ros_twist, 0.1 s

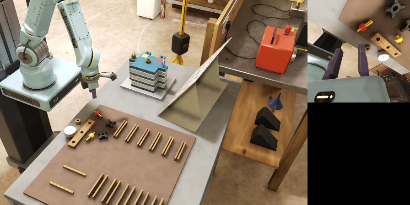R 426 -64 124, 2 3 -100, 77 -63 -1, 35. Base. Camera 1027 -869 962, -28 69 -66, 91 40 4

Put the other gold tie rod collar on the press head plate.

twist: {linear: {x: -0.085, y: -0.196, z: -0.133}, angular: {x: -0.04, y: 0.05, z: -0.78}}
gripper: {position: 0.035}
cmd_vel: {linear: {x: 0.000, y: 0.000}, angular: {z: 0.00}}
